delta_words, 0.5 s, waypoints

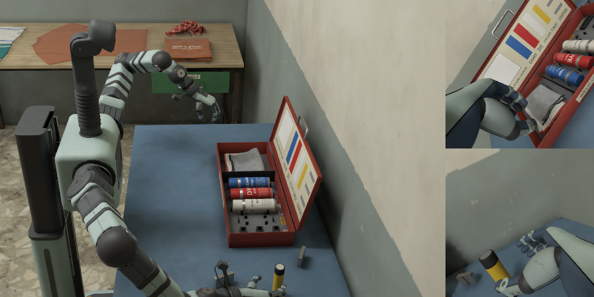R 158 1038 1021, 50 26 83, 86 0 -52, 60, tips 12 3 105, 18 75 105, 3 75 105, -10 75 102. L -29 907 1707, 9 100 -1, -99 9 9, 23, tips 13 -21 104, 18 -57 105, 3 -57 105, -11 -57 103. Base. Camera 1132, 1 52 86, 100 -3 0

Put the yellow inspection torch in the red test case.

R right 26 down 33 away 46 ccw 1 open 1t500500500i500500500m500500500r500500500 L right 0 open 1t500500500i500499500m500500500r500500500 B500500500
